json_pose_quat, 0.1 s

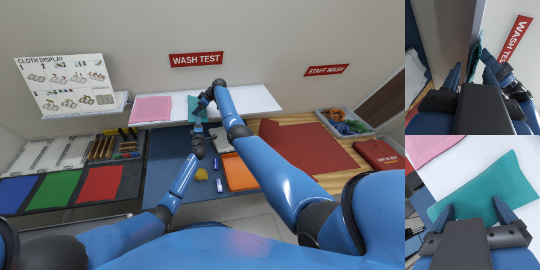R 778 -46 1184, 25 52 -82, 90 -43 0, 92. L 670 -44 1162, 99 -9 -7, 7 -1 100, 53. Base. Head -6 52. Camera 104 -8 1761, 61 -7 -79, -11 -99 0
{"right": {"position": [0.778, -0.046, 1.184], "rotation": [0.159, -0.805, -0.511, -0.255], "gripper": 0.092}, "left": {"position": [0.670, -0.044, 1.162], "rotation": [0.504, 0.540, 0.493, 0.459], "gripper": 0.053}, "base": [0.000, 0.000, 0.000], "head": [-0.106, 0.906]}

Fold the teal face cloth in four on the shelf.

{"right": {"position": [0.778, -0.046, 1.181], "rotation": [0.159, -0.806, -0.512, -0.252]}, "left": {"position": [0.677, -0.044, 1.161], "rotation": [0.505, 0.540, 0.494, 0.458], "gripper": 0.046}, "head": [-0.105, 0.908]}
